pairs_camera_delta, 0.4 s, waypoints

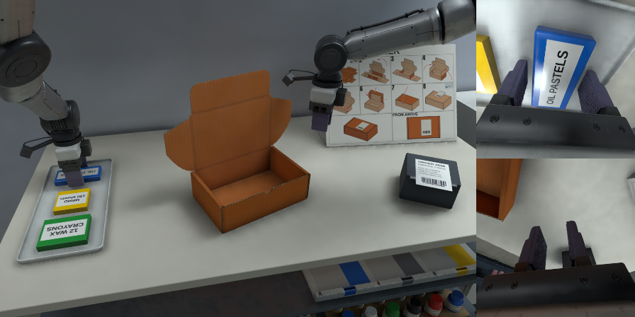R 210 -91 923, 0 84 54, 40 -50 77, 30. L -432 40 989, 0 84 55, -22 -53 82, 70. Base. Camera 587, -1 -84 -54

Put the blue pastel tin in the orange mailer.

R: position x=+0 y=+0 z=+0 | L: position x=+0 y=+0 z=+0 rotation rx=+0.0 ry=+0.0 rz=-0.1 grip=-8
